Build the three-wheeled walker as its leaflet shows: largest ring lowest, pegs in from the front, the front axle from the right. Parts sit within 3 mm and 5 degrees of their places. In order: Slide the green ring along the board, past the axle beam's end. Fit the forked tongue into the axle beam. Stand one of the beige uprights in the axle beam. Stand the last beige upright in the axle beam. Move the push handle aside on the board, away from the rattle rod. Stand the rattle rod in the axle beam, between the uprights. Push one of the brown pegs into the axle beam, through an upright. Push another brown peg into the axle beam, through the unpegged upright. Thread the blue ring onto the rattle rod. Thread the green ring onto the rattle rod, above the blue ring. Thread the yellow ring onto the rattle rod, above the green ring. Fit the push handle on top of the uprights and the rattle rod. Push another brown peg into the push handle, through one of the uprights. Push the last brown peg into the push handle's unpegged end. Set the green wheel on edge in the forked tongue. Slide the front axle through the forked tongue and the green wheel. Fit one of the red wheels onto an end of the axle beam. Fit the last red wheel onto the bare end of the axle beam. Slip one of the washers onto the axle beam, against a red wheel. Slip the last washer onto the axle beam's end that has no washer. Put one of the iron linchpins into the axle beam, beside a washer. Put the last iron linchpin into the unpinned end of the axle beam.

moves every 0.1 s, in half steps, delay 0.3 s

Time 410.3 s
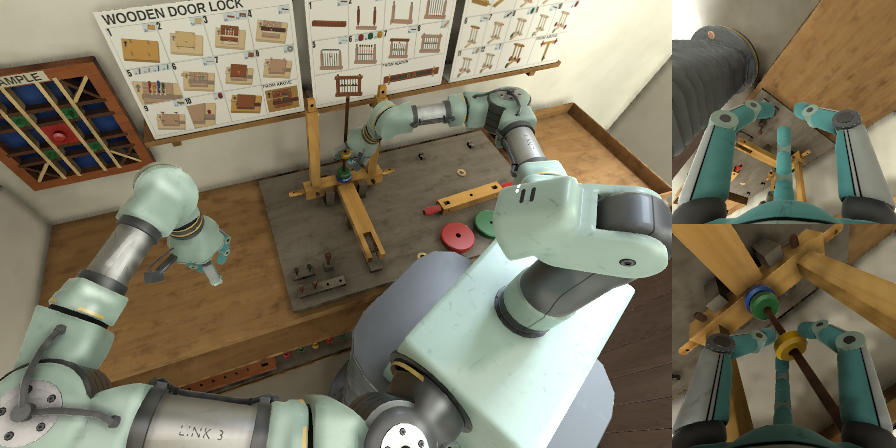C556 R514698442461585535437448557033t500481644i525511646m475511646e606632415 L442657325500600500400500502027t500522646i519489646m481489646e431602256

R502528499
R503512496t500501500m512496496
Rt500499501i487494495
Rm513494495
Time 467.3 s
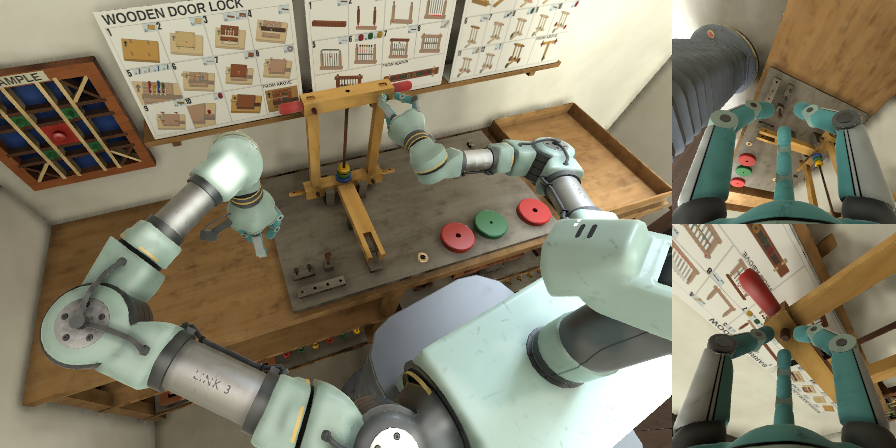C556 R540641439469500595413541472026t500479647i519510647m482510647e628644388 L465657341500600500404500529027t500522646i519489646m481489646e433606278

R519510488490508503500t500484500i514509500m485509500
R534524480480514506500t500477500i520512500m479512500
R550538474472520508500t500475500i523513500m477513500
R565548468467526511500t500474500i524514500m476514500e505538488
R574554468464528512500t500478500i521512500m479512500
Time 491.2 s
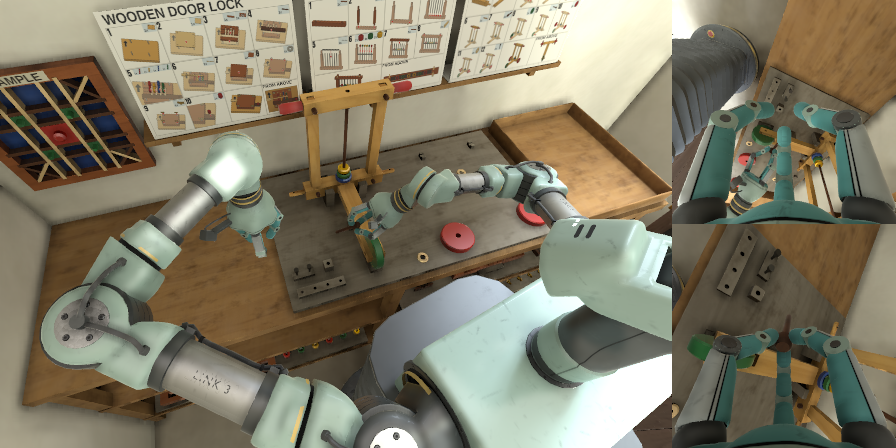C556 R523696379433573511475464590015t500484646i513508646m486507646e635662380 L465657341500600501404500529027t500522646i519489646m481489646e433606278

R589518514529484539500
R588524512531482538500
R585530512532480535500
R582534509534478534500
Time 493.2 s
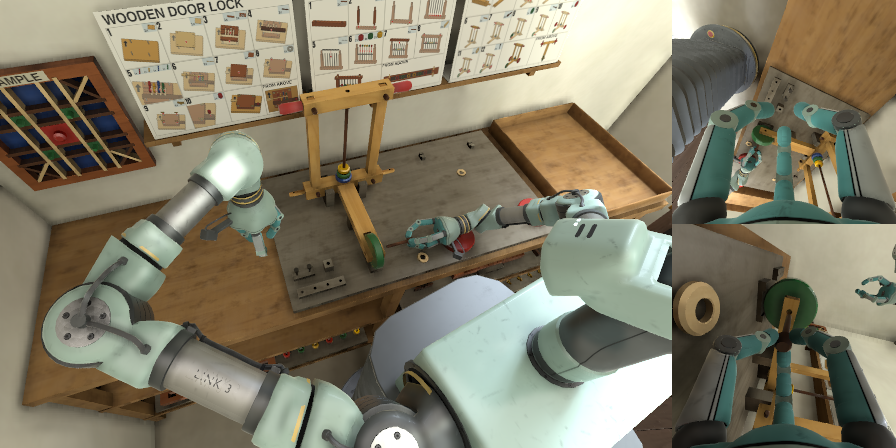C556 R564727385405510472482405527015t500484646i513508646m486507646e655668369 L465657342500600500404500529027t500522646i519489646m481489646e434606278

hold
hold
R499496498
R496496497
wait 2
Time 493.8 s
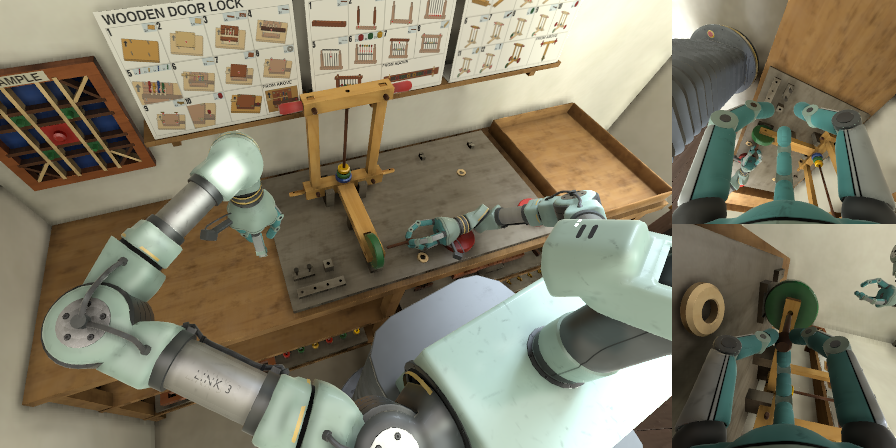C556 R564727385405510471482405527015t500484646i513508646m486507646e654668369 L465657342500600500404500529027t500522646i519489646m481489646e434606278

hold
R499498498
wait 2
R498496496
R495494496502500499500
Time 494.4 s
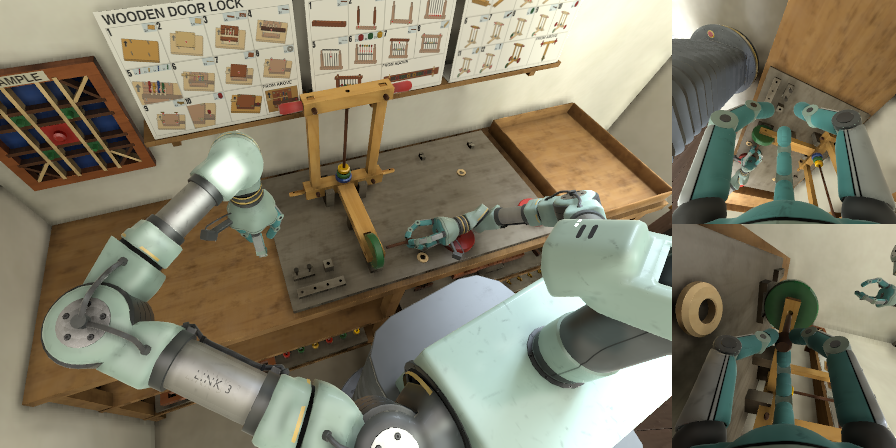C556 R564727385405510471482405527015t500484646i513508646m486507646e654668369 L465657342500600500404500529027t500522646i519489646m481489646e434606278

R492494493
R489494492
R486494491
R486496494
R486496494
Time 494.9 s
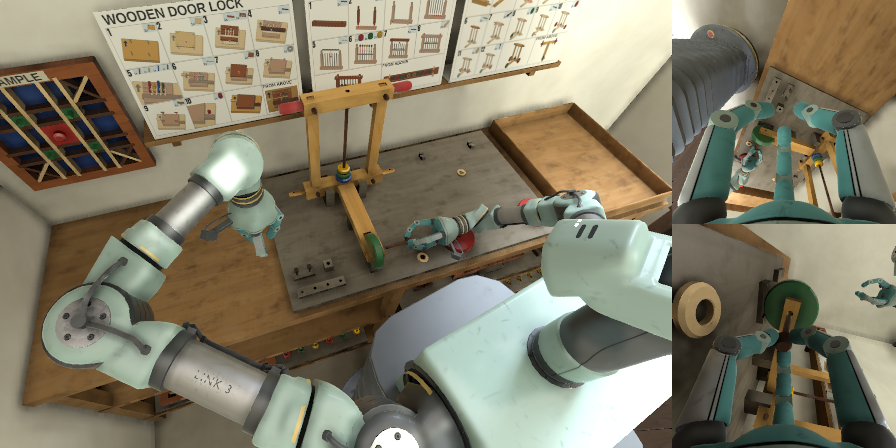C556 R563727384405511471482405526015t500484646i513508646m486507646e654668369 L465657342500600500404500529027t500522646i519489646m481489646e434606278

R486498494
R487498493
R487496493
R486496491
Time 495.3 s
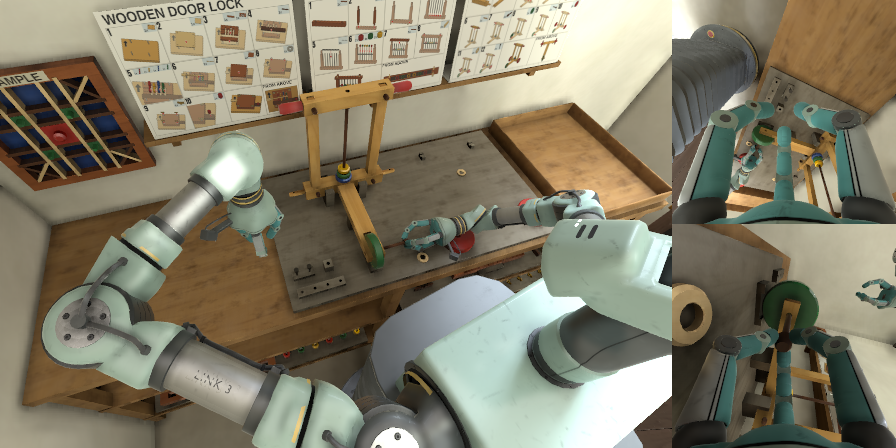C556 R561727384405511471482405526015t500484646i513508646m486507646e653668369 L465657342500600500404500529027t500522646i519489646m481489646e434606278

R485496492
R485498492
R486498494
R486498494
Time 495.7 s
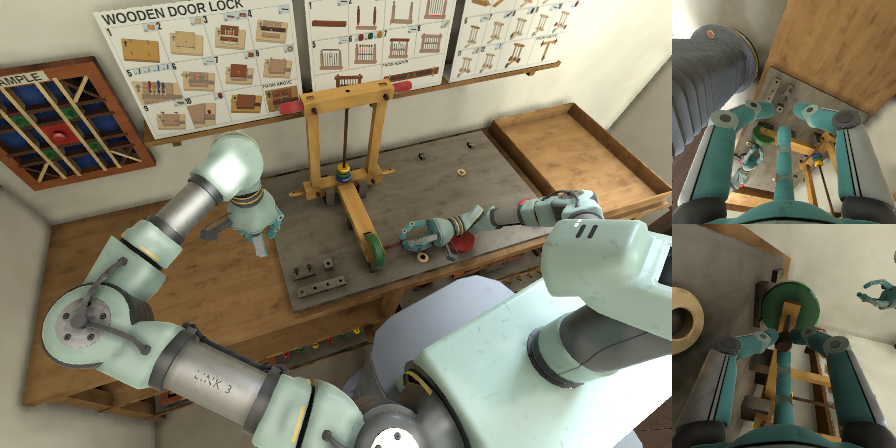C556 R559726383405511471482405526015t500484646i513508646m486507646e653668370 L465657342500600500404500529027t500522646i519489646m481489646e434606278

R487496493
R487496493
R487496493
R485498492
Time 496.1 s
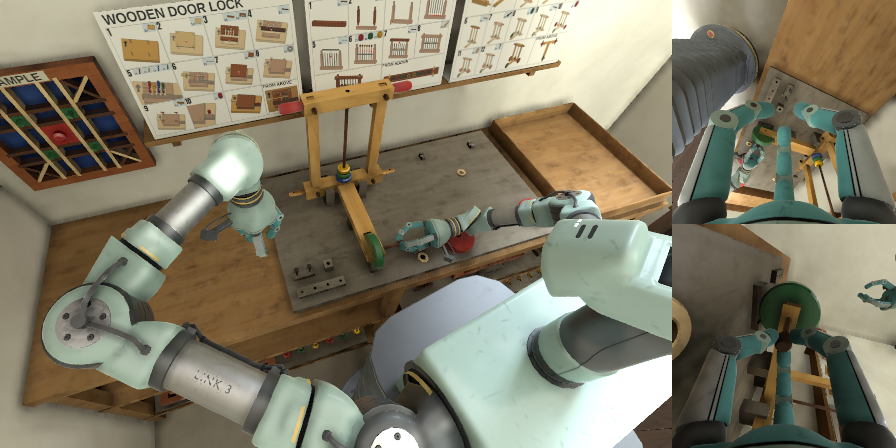C556 R556727382405511471482405526015t500484646i513508646m486507646e652669370 L465657342500600500404500529027t500522646i519489646m481489646e434606278

R485498492
R485498492
R487498493
R487496493
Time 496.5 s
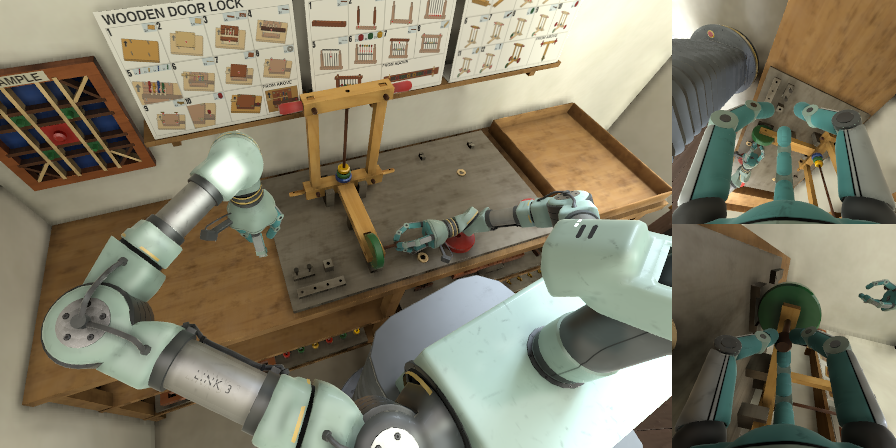C556 R554727381405511471482405526015t500484646i513508646m486507646e651670370 L465657342500600500404500529027t500522646i519489646m481489646e434606278

R487496493
R486496494
R486498494
R486498494
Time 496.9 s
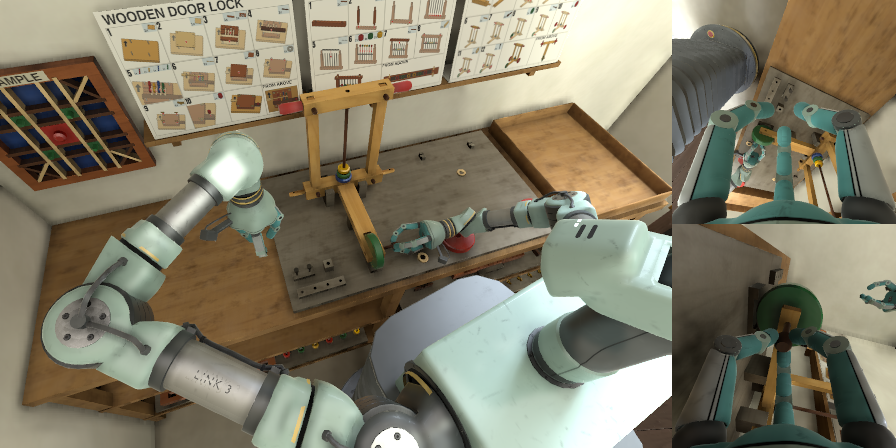C556 R552727381405511471482405526015t500484646i513508646m486507646e650670370 L465657342500600500404500529027t500522646i519489646m481489646e434606278

R487498493
R487496493
R487496493
R485496492
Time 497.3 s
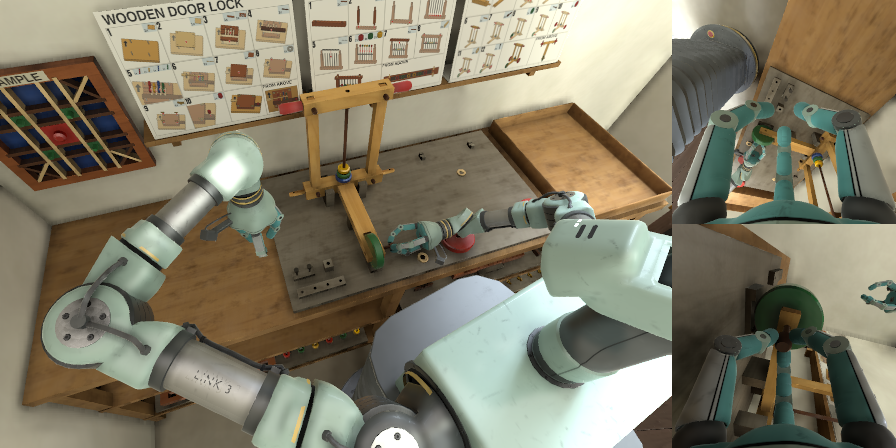C556 R549727380405511471482405526015t500484646i513508646m486507646e649671370 L465657342500600500404500529027t500522646i519489646m481489646e434606278

R485498492
R485498492
R487498493
R487498493
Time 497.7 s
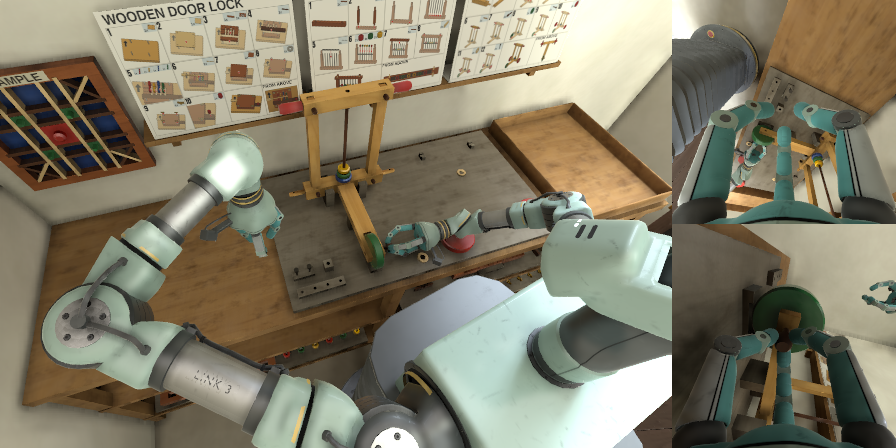C556 R547726379405511471481405526015t500484646i513508646m486507646e648671370 L465657342500600500404500529027t500522646i519489646m481489646e434606278

R487496493
R487496493
R486496494
R486498494
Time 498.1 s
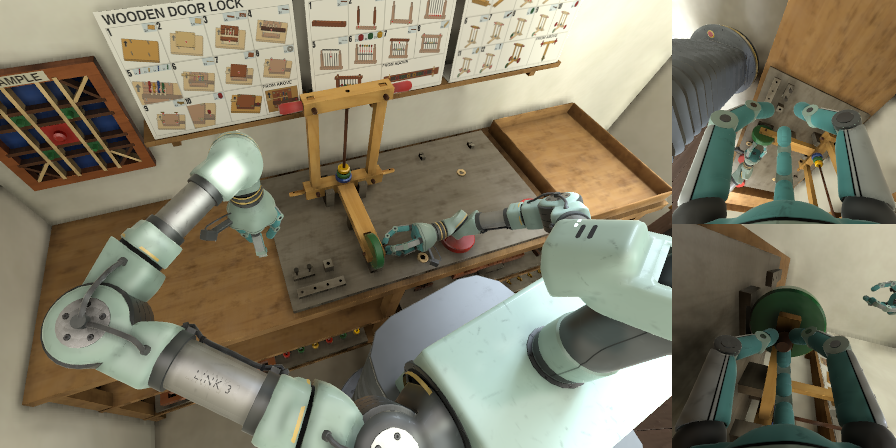C556 R545727378405511471482405526015t500484646i513508646m486507646e646672371 L465657342500600500404500529027t500522646i519489646m481489646e434606278

R486498494
R488498495
R499498498
hold
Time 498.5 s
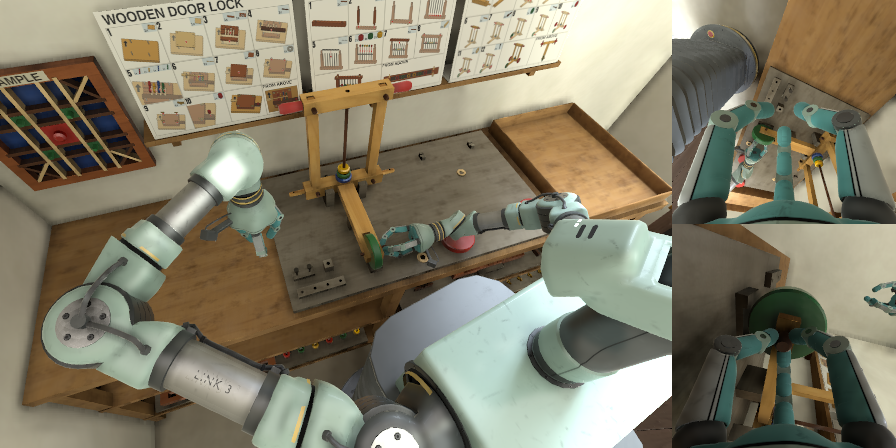C556 R543727377405511471482405526015t500484646i513507646m487507646e645672371 L465657342500600500404500529027t500522646i519489646m481489646e434606278

hold
hold
hold
R500494500
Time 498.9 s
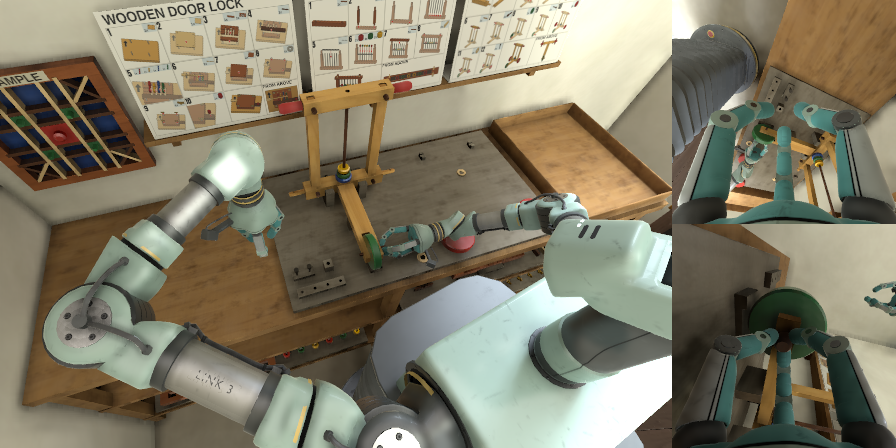C556 R543727377405510471482405526015t500484646i513507646m487507646e645672371 L465657342500600500404500529027t500522646i519489646m481489646e434606278

R500492500
R504490503
R506492503
R508496503
R507500501
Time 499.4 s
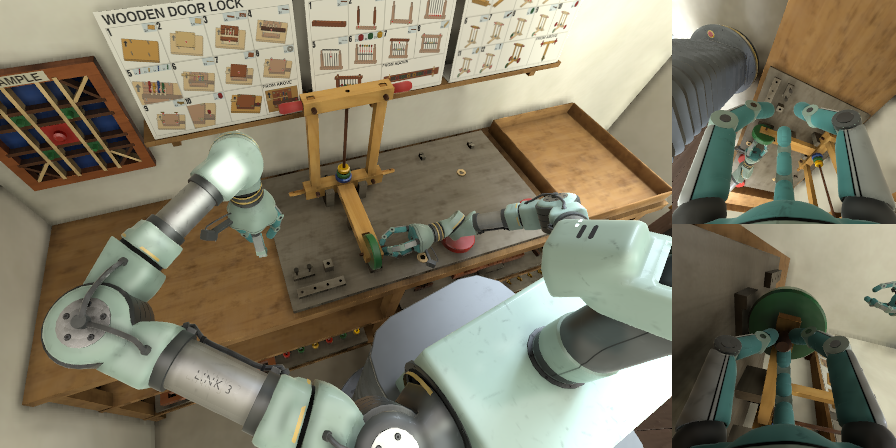C556 R543726378405511471481405526015t500484646i513507646m487507646e646672371 L465657342500600500404500529027t500522646i519489646m481489646e434606278

hold
hold
hold
hold
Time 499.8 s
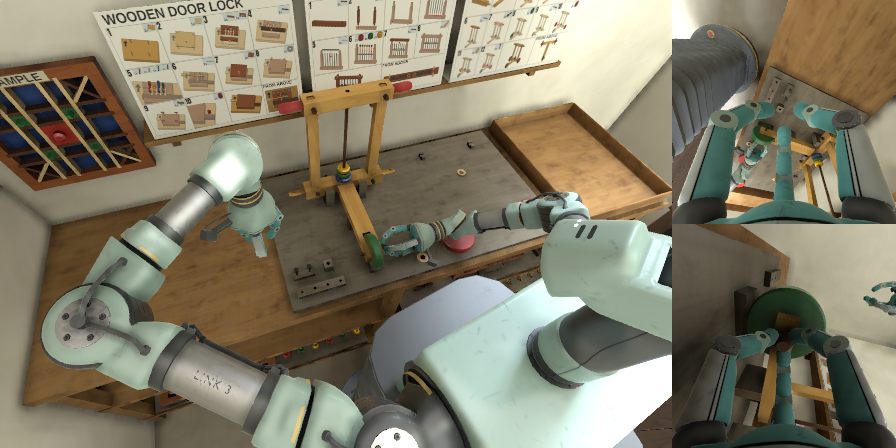C556 R544726378405511471481405526015t500484646i513507646m486507646e646672371 L465657341500600500404500529027t500522646i519489646m481489646e433606278

hold
R503498496
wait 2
Rt500505498i493496497m506497497
Rt500499500i500499500m501500500
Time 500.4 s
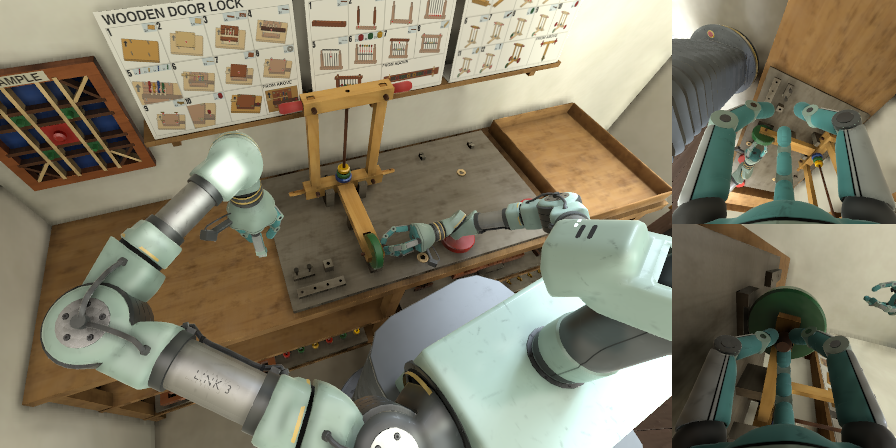C556 R544726378405511471481405526015t500484646i513507646m487507646e646672370 L465657342500600500404500529027t500522646i519489646m481489646e433606278

Rt500498500i501501500m499501500
Rt500497500i502501500m498501500
Rt500497500i503502500m497502500
Rt500495500i505503500m495503500
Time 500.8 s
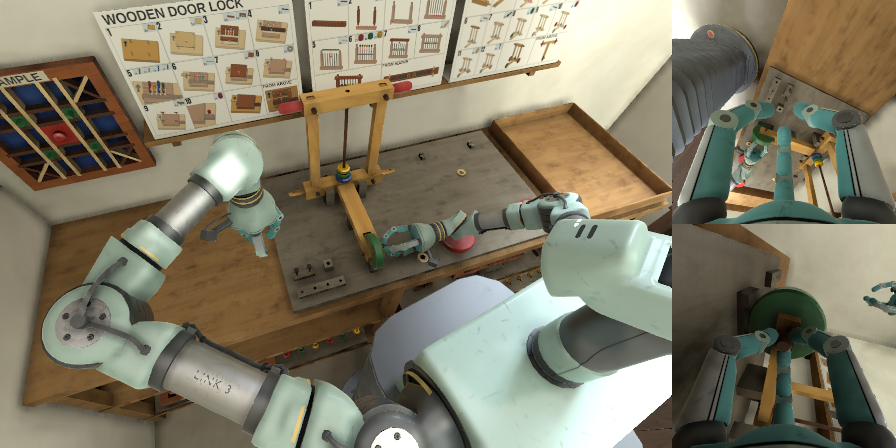C556 R544726378405511471482405526018t500482646i515508647m485508646e646672370 L465657342500600500404500529027t500522646i519489646m481489646e434606278

hold
hold
Ri502501500
Ri501501500
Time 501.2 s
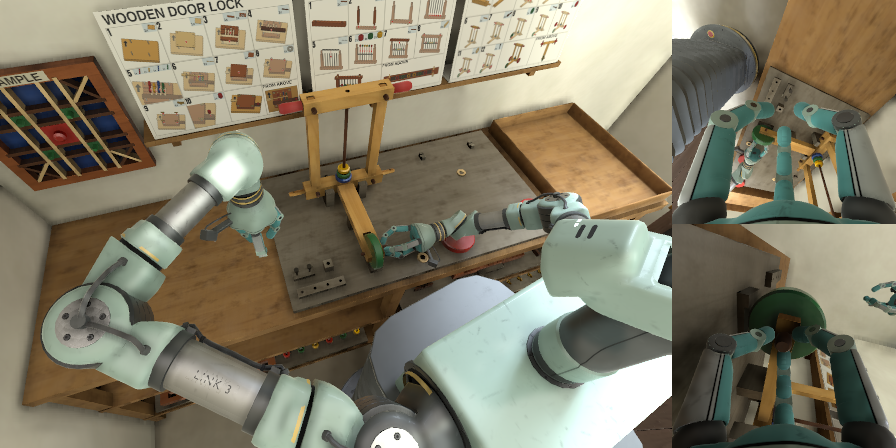C556 R544726378405511471481405526028t500478646i519510647m481511646e646672370 L465657342500600500404500529027t500522646i519489646m481489646e434606278

hold
Rt500499500
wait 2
R509496500
R522496504
R541492510
R561490517502498499500
R574486524505494497500t500491500i508505500m492505500
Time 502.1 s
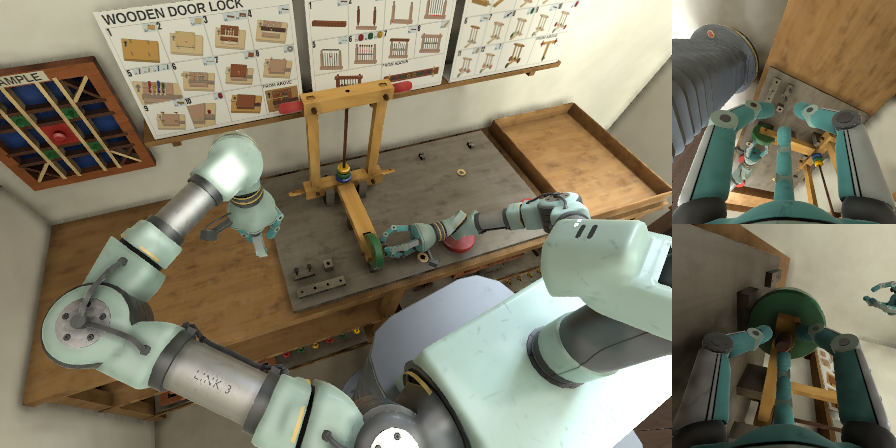C556 R545726378405511471482405526031t500476646i520512647m480511646e647672370 L465657342500600500404500529027t500522646i519489646m481489646e434606278

R582480531512486496500t500483500i515509500m484509500
R582476536518478495500t500477500i521512500m479513500
R583472542525470491500t500475500i523513500m477514500
R584470544528466490500t500474500i524514500m476514500
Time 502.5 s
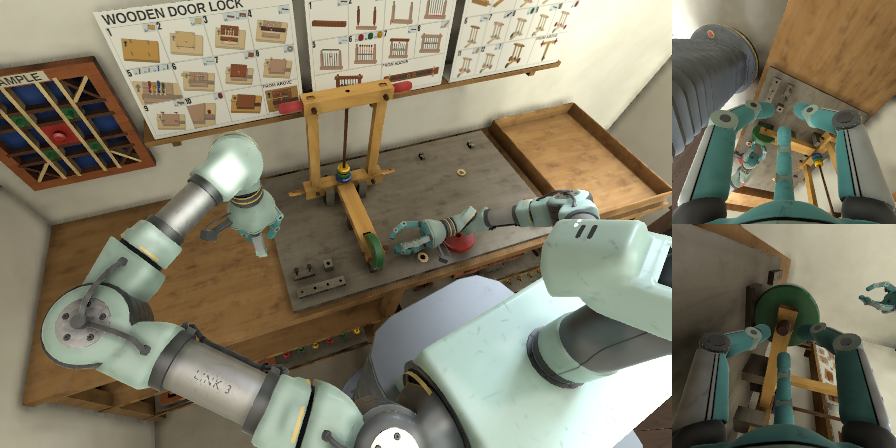C556 R556725382406512469480405524048t500467646i527516647m473515646e652667370 L465657341500600500404500529027t500522646i519489646m481489646e433606278

R584470544530464489500t500481500i518510499m482510500
R585472541530462489500
R587472540531462490500
R589472539533462489500
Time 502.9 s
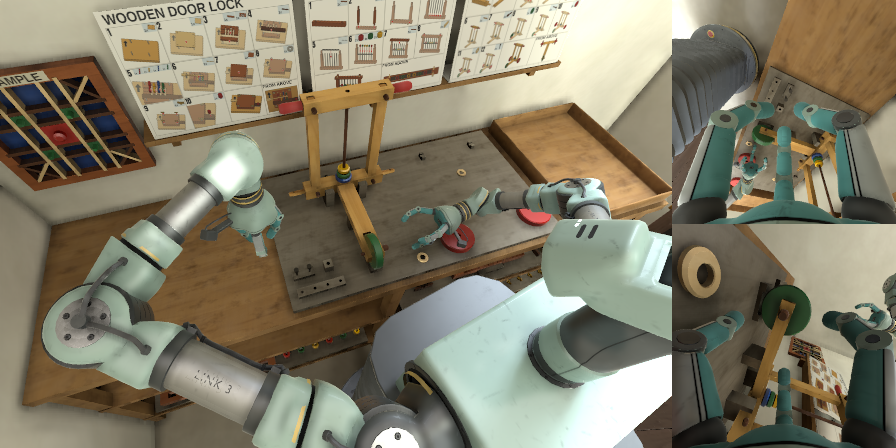C556 R569721388413522456473404506111t500436647i555532647m445532647e654660374 L465657342500600500404500529027t500522646i519489646m481489646e434606278

R590474538533464489500i501501500
R591474536533464489500
R592476533531464490500
R594478532531462490500
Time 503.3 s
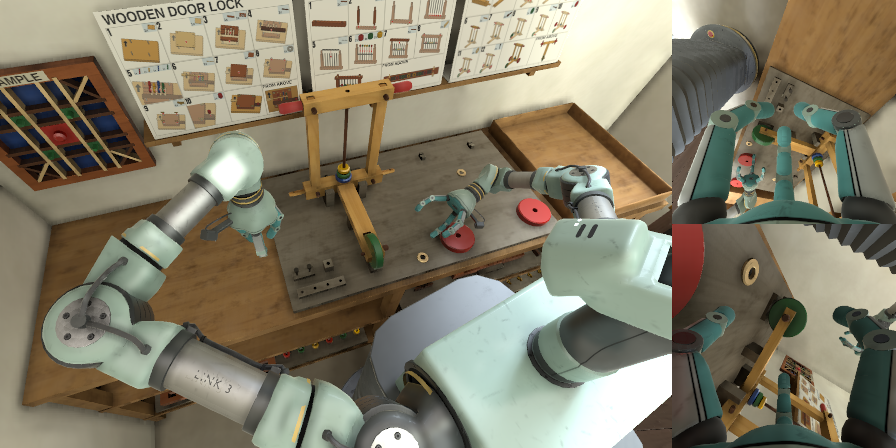C556 R584718395425536445468407483119t500432647i559534646m441534647e653653377 L465657342500600500404500529027t500522646i519489646m481489646e433606278

R594480532533462489500
R596482531533462489500
R595482529533464489500
R596484528533464489500
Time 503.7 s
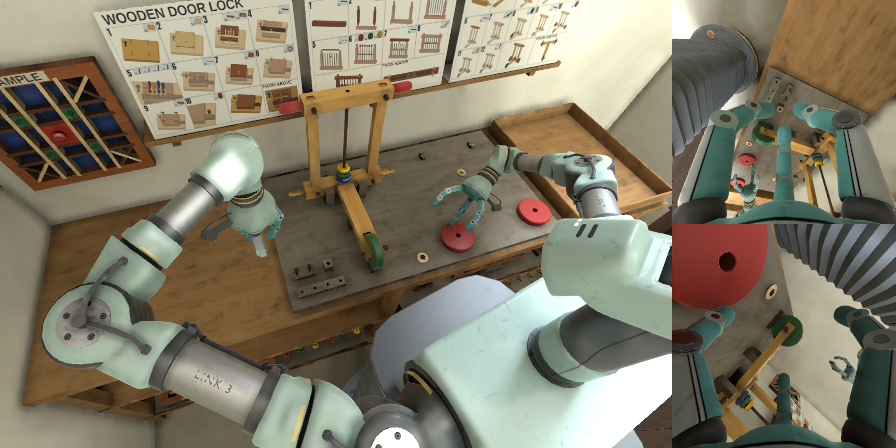C556 R600715401439550439469414460120t500432646i559534646m441534647e652647379 L465657342500600500404500529027t500522646i519489646m481489646e433606278

R598488527533464489500
R597490526534464491500
R597494526534464491500
R598496523534464491500
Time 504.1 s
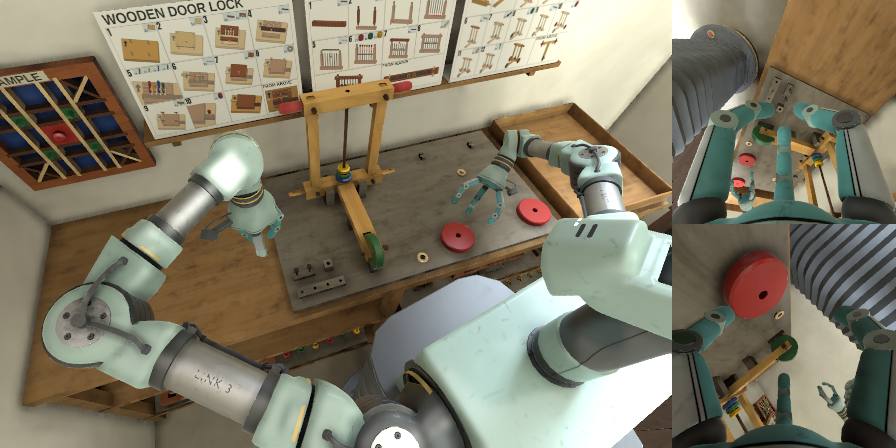C556 R616714406454564439475424439120t500432646i559534646m441534647e653641380 L465657342500600500404500529027t500522646i519489646m481489646e433606278

R598498523533464489500e511470499
R600500522533464489500
R598502523534464491500
R598506523534464491500
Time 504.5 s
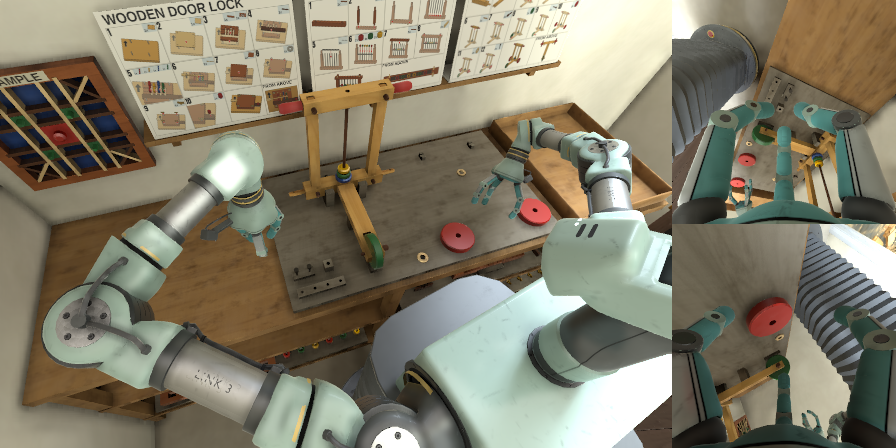C556 R632714411469577444485438423120t500432646i559534646m441534647e656637380 L465657342500600500404500529027t500522646i519489646m481489646e433606278

R597508521536466490500
R597512521536466490500
R597514521536466490500
R595518522536466490500
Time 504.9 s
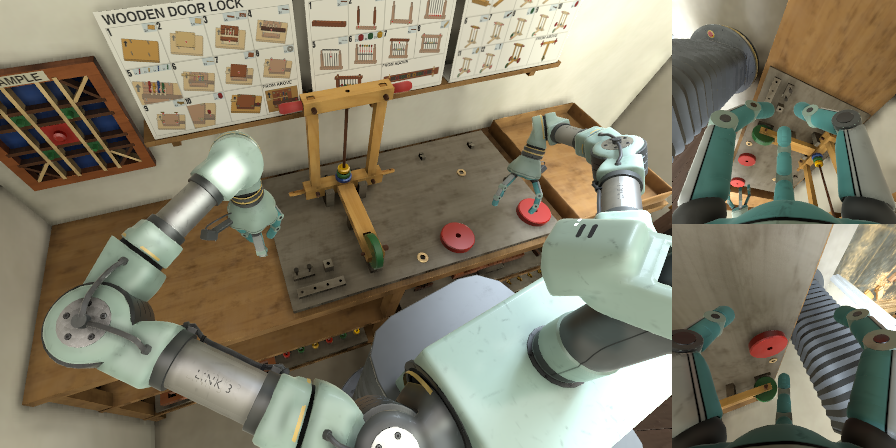C556 R648715415483588455499454411120t500432646i559534646m441534647e661633377 L465657342500600500404500529027t500522646i519489646m481489646e433606278

R595522522536466490500
R590526520536468490500
R587526520534470491500
R574522515529474491500
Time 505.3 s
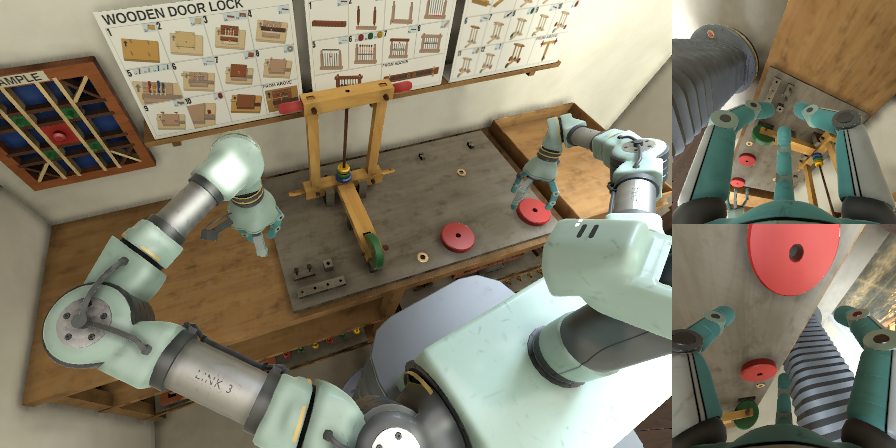C556 R664719420494595471515472405120t500432646i559534646m441534647e668632373 L465657342500600500404500529027t500522646i519489646m481489646e433606278

R556516511522480495500
R535510506514486497500
R517504502508494498500
hold
